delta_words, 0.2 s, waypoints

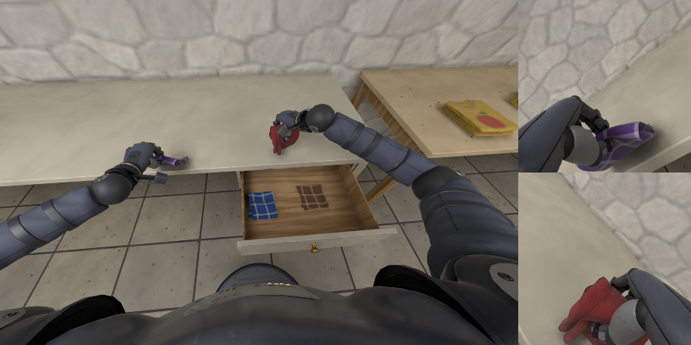R 83 461 501, -10 98 19, -46 -21 86, 31, tips 16 24 124, 21 69 125, 4 70 125, -13 65 122, -28 67 109. L -348 470 389, -5 87 50, 8 50 -86, 1, tips 15 -42 122, 21 -56 125, 4 -59 124, -13 -54 122, -27 -55 109. Base. Head -5 55. Camera 1354, 0 82 57, 100 0 0

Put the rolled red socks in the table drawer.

R right 2 up 9 near 3 tipaway 1 cw 1 tipleft 1 close 1t500501500i500500500m500500500r500500500l500500500 L up 13 near 5 tipnear 4 tipright 1 close 1t501494498i500504499m500501499r500500500l500500500 B500500500
